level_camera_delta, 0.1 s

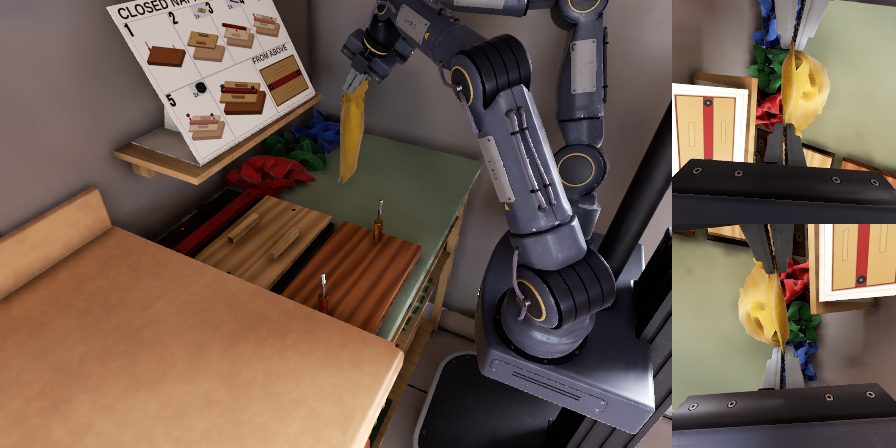R 87 383 1117, -52 85 10, -76 -52 39, 3. L 38 383 1021, -39 85 36, 77 51 -38, 2. Base. Camera 680, 1 61 79, 100 -1 0

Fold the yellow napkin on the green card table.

R495503510500500502502 L495503511500500501503 B500500500
